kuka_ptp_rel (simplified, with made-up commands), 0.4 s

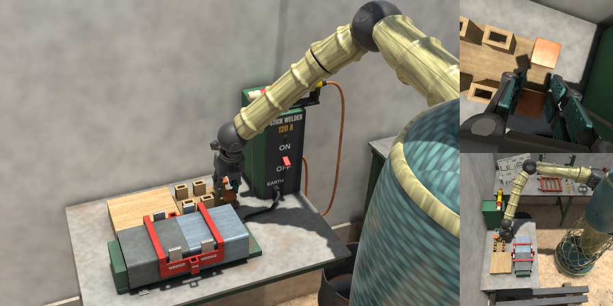R joints 100 35 35 83 -97 -38 82, 866 -371 58, 27 -14 -95, -45 -89 0, 38. Torso joints 768. Base. Camera -63 582 1049, 58 -61 -55, -73 -69 -1

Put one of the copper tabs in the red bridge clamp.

PTP_REL {A1 2.47, A2 0.60, A3 -0.22, A4 1.90, A5 0.79, A6 -1.26, A7 -0.34}
GRIP(0.5)
